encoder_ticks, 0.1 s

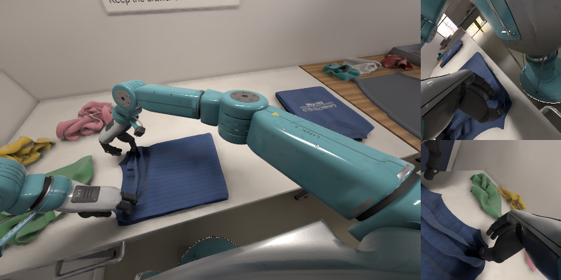R joints 90 -14 -84 47 96 -57 -35, 514 196 866, 0 0 -100, 0 100 0, 32, tips 15 23 124, 21 70 125, 4 70 125. L joints 85 75 -87 141 92 -58 -28, 314 197 866, 0 10 -99, 0 99 10, 33, tips 15 -23 124, 21 -70 126, 4 -71 125. Torso joints 228. Base. Head -15 52. Camera 174 -19 1275, 59 -16 -79, -26 -97 0
3071,1885,1096,2588,3136,1394,1653,32,15,23,124,21,70,125,4,70,125,3016,2899,1064,3653,3093,1393,1729,33,15,-23,124,21,-70,126,4,-71,125,228,0,0,2048,1877,2640

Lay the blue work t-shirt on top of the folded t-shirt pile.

3097,1880,1112,2590,3139,1373,1668,32,15,23,124,21,71,125,4,71,126,3050,2895,1097,3634,3156,1356,1715,32,15,-23,124,21,-71,125,4,-72,125,228,0,0,2048,1877,2640
